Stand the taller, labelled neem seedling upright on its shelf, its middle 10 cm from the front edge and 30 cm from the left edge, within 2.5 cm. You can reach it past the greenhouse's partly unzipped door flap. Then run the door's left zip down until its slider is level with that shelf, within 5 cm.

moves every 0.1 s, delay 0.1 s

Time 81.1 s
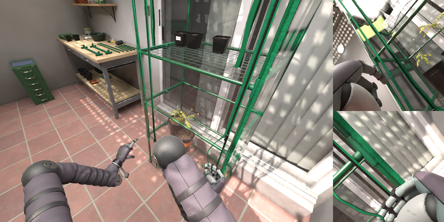C537 R557673359482517597598501518000t518532641i521545642m504540639r487542636l473545621e503588317 L446702411536550578479587455082t515525637i515391640m507465579r491467570l478468563e393619315

hold
hold
hold
hold
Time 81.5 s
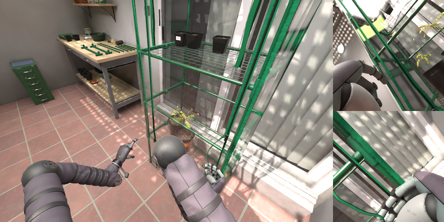C537 R558673359482517597598501518000t518532641i521545642m504540639r487542636l473545621e504588317 L446702411536550579479587455082t515525637i515391640m507465579r491467570l478468563e393619315

hold
hold
hold
hold
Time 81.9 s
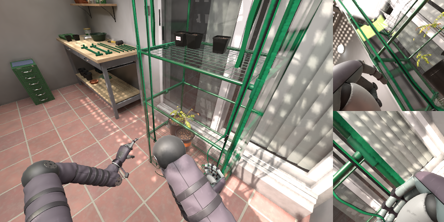C537 R558673359482517597598501518000t518532641i521545642m504540639r487542636l473545621e504588317 L446702411536550578479587455082t515525637i515391640m507465579r491467570l478468563e393619315

hold
hold
hold
hold
